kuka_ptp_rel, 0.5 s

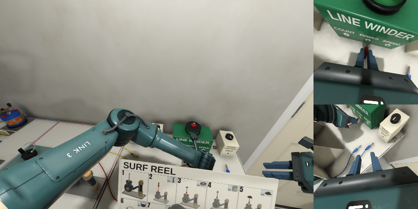R joints -13 103 -18 112 -41 32 -73, 396 -348 157, 34 55 -76, 85 -53 0, 28. L joints 79 -12 -120 74 -137 68 110, 496 -109 41, 64 1 -77, 2 -100 0, 10. Torso joints 446. Base. Camera 117 13 593, 82 12 -56, 15 -99 0

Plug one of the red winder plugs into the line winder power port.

R: PTP_REL {A1 -0.43, A2 -0.12, A3 0.51, A4 -0.13, A5 -0.21, A6 0.11, A7 0.20}
L: PTP_REL {A1 -0.53, A2 -0.08, A3 0.35, A4 -4.45, A5 0.85, A6 -2.80, A7 -3.34}
L: GRIP(0.0)
